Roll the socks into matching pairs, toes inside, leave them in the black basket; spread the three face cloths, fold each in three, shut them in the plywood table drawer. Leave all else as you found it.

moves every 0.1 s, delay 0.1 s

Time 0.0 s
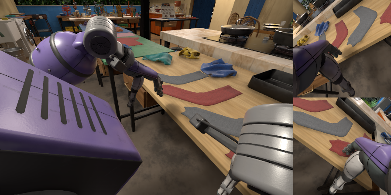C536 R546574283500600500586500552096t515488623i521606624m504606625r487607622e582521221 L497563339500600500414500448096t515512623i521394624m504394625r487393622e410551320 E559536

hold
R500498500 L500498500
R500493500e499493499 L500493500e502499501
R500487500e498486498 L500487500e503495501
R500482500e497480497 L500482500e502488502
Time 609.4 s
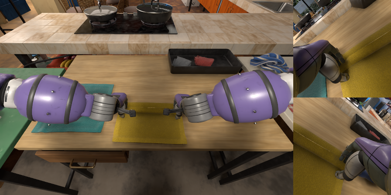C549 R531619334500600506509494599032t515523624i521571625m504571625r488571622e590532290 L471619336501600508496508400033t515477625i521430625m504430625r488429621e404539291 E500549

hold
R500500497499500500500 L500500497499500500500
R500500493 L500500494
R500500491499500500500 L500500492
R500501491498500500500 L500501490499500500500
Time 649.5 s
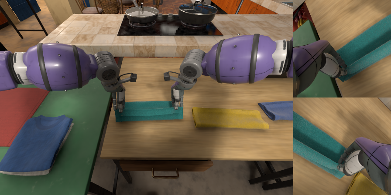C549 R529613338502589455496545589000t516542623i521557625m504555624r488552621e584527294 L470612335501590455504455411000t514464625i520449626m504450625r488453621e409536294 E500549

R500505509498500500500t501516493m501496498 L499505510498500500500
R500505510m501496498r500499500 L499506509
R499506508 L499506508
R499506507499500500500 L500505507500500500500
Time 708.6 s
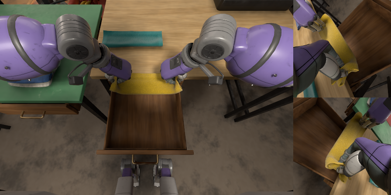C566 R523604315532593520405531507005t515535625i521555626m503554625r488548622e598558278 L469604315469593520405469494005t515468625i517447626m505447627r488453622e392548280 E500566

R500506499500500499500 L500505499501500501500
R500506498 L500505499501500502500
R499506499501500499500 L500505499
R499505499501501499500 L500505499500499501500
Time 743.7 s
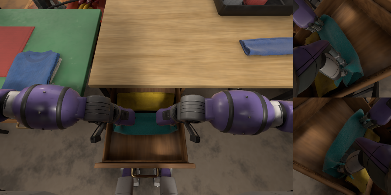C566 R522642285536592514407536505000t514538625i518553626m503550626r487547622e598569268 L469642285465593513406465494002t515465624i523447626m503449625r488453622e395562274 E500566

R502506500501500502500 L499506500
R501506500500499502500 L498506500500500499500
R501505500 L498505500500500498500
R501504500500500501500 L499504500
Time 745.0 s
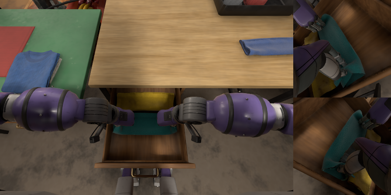C566 R523645285532594514405532504001t515538625i520554626m504553626r487552622e599569266 L469645285468594514405468495004t515464624i522445626m504446625r487448622e394563272 E500566

R499497500t500484500i501517499m500514500r501508498 L500498500t500514501i499485499m500483501r501492498
R498497500500500499500t500493500i501511498m500507499r501503498 L501498500500500501500t500506500i499489498m500490500r501496498
R498497501500500499500i500508499 L501498500i499492499m500498500
R499498500500500499500 L501498500500500501500
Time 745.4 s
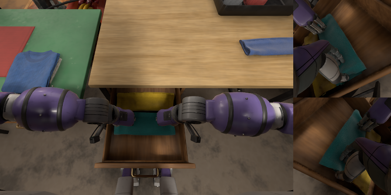C566 R523644286534593514406534505035t515522624i521573625m504571625r487569621e598570266 L468644285466593514406466494036t515478624i521428625m504427625r487430621e394563272 E500566

R499498500500500499500i500502500 L501497500500500502500m500502500
R499498500500500498500i500497500 L501497500i500500501m500501500
R500497500i500495501 L501498500500500501500i501502501
Ri500495501 L501498500500500501500i501505501
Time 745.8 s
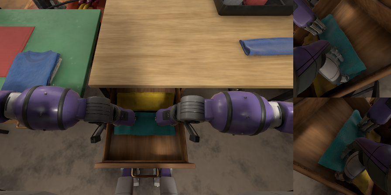C566 R522643286536592514407536505037t515522624i521576624m504572625r488571621e597570267 L468643285464592514407465494038t515478624i520423624m504428625r487428621e394563273 E500566

R500499500500500499500 L501498500500500501500
R500499500
hold
hold
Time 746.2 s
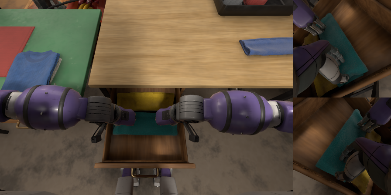C566 R522642286537592514407537505035t515522624i521571625m504572625r488571621e597570268 L469643285463592514407463494035t515478624i521428625m504428625r487428621e395563274 E500566

hold
R499496500 L500495500
R499491500 L501490500
R498487500 L502487500
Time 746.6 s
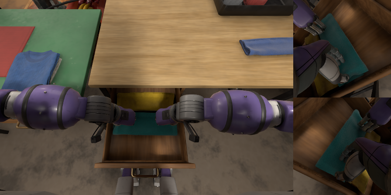C566 R522641286537592514407537505035t515522624i521571625m504572625r488571621e597570268 L469641285463592514407463494035t515478624i521428625m504428625r487428621e395562274 E500566

R498486500 L502486500
R499484500500501501500 L501484500e498491505
R500483500 L500483500
R501482501500500501500 L500482501499500499500
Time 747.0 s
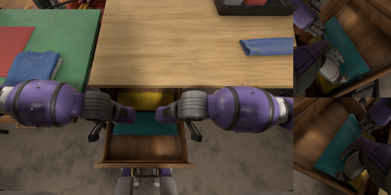C566 R522634286537592514407536506035t515522624i521571625m504572625r488571621e599567269 L469634285463592514407463494035t515478624i521428625m504428625r487428621e394559276 E500566

R500481503500499502500 L499481503499500497500
R501480505500499503500 L499480505500500497500
R501479506500500503500 L499479506500500497500
R501479507500500503500 L498479507500500497500
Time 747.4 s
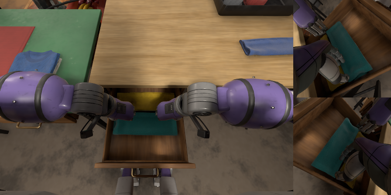C566 R522626287533593514406533505035t515522624i521571625m504572625r488571621e601564269 L469626287467593514406467495035t515478624i521428625m504428625r487428621e391555275 E500566

R502480508500499504500e508485503 L498480509500501497500
R502480510500499505500 L498480511500501496500
R503480512500499506500 L498480512500501494500
R503481515500499506500 L497481514500501493500
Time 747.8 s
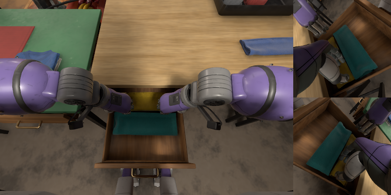C566 R522617291527595515404526504035t515522624i521571625m504572625r488571621e604558270 L469617291472595514404473496035t515478624i521428625m504428625r487428621e388549274 E500566

R503482517500500506500 L497482517500500494500
R503483520500500506500 L497483520500500494500
R503485520500499506500 L497485520500501494500
R504487521500499506500 L496487521500501494500e495487497
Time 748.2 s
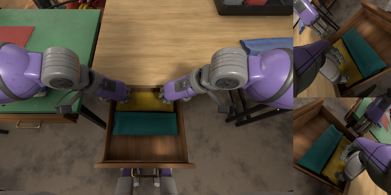C566 R523609299518597515402517503035t515522624i521571625m504572625r488571621e608552269 L468609299482597515402482497035t515478624i521428625m504428625r487428621e384543272 E500566

R503489521500499507500 L496489521500501493500
R503491521500499507500 L496491521500501493500
R504494521500499506500 L496494521500501494500
R504495520500499505500 L497495521500501495500
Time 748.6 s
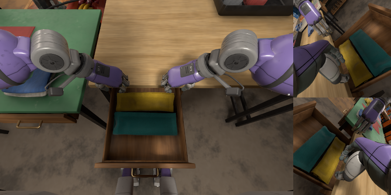C566 R524605308508599515400507501035t515522624i521571625m504572625r488571621e609548269 L466605308492599515400492498035t515478624i521428625m504428625r487428621e382539270 E500566

R503495520500499505500 L497495520500501495500
R502496520500499505500 L497496519500501495500
R503496519500500505500 L497496519500500495500
R503497519500500505500 L497497519500500495500
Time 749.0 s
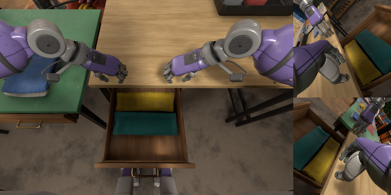C566 R525603317500599515400500500035t515522624i521571625m504572625r488571621e609548270 L465603317500599515400500500035t515478624i521428625m504428625r487428621e382539271 E500566

R503498518500499504500 L497498518500501496500
R502499517500499504500 L498499517500501496500
R502499516501500504500 L498499516500500496500
R502499514500500503500 L498499514501500497500
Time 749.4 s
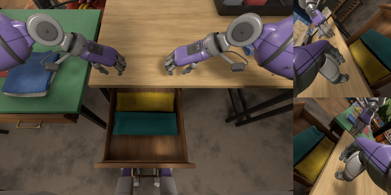C566 R526602325493599515400493499035t515522624i521571625m504572625r488571621e608549271 L464602324507599514400507501035t515478624i521428625m504428625r487428621e384540272 E500566

R502499511500499502500 L498500511501500498500
R501500507 L499500507500500498500
hold
R500500500 L500500500
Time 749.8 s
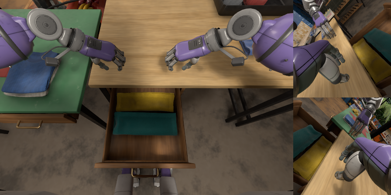C566 R527602329490598515400490498035t515522624i521571625m504572625r488571621e606550272 L464602328510598515401510501035t515478624i521428625m504428625r487428621e385541273 E500566

hold
hold
B500498500
B500495500
B500491500
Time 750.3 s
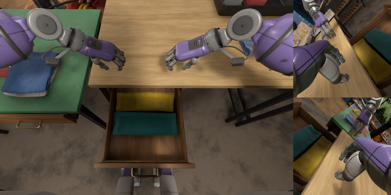C566 R527602329490598515400490498035t515522624i521571625m504572625r488571621e606550273 L464602328510598515401510501035t515478624i521428625m504428625r487428621e385541273 E500566

B500487500
B500483500
B500480500
B500477501
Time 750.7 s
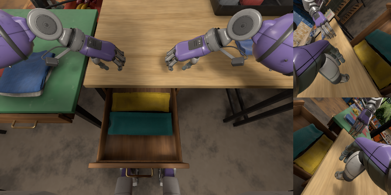C566 R527602329490598515400490498035t515522624i521571625m504572625r488571621e605550273 L464602328510598515401510501035t515478624i521428625m504428625r487428621e384541273 E500566

B500474501
B500472500
B500469500
B500468500
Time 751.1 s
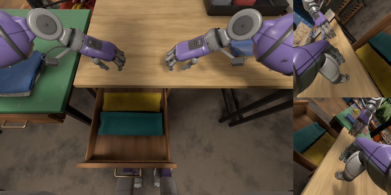C566 R527602329490598515400490498035t515522624i521571625m504572625r488571621e605550273 L464602328510598515401510501035t515478624i521428625m504428625r487428621e383541273 E500566

B500466500
B500464501
B500462501
R501500500500500501500 B500463500
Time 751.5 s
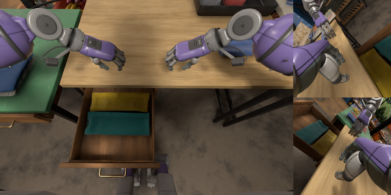C566 R527602329490598515400490498035t515522624i521571625m504572625r488571621e605550272 L464602328510598515401510501035t515478624i521428625m504428625r487428621e383541274 E500566

B500462500
B500461501
B500463501
B500463500
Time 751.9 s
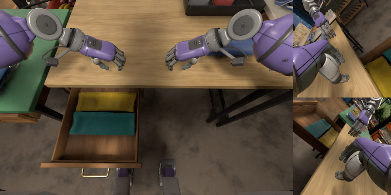C566 R527601329490598515401490498035t515522624i521571625m504572625r488571621e604550272 L464602328510598515401510501035t515478624i521428625m504428625r487428621e383541274 E500566

B500464500
B500465500
B500468501
B500470501
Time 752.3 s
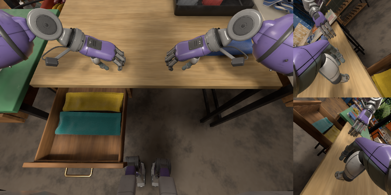C566 R526602329489598515401490498035t515522624i521571625m504572625r488571621e604550272 L464602328510598515400510501035t515478624i521428625m504428625r487428621e383541273 E500566

B500472500
B500474500
B500477500
B500481500
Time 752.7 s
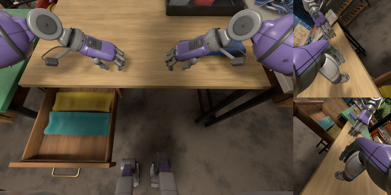C566 R526602329489598515401490498035t515522624i521571625m504572625r488571621e605550272 L464602328510598515400510501035t515478624i521428625m504428625r487428621e383541274 E500566

B500485500
B500488500
B500491500
B500495500
